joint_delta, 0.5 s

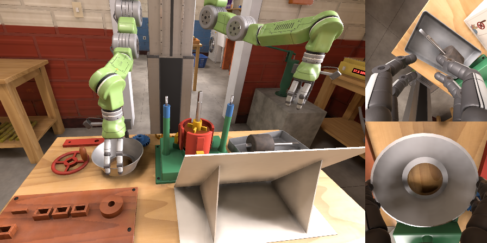R joints 3 5 31 50 147 104 -37, 527 -223 56, 0 0 -100, -100 -1 0, 126, tips 19 -90 136, 18 87 138, -18 87 138, -18 -91 135. L joints 31 -7 74 34 135 127 -125, 473 431 221, 0 0 -100, 65 -76 0, 33, tips 19 25 147, 18 -25 147, -18 -24 147, -18 25 146. Torso joints 790. Base. Camera 1051 -90 490, -85 14 -50, 13 99 5

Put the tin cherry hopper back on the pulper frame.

R499438622555415664416500t500513506i500486507m500482507r500517508 L500499501501500500499501t500500500i500500500m500500500r500499500 B500500500
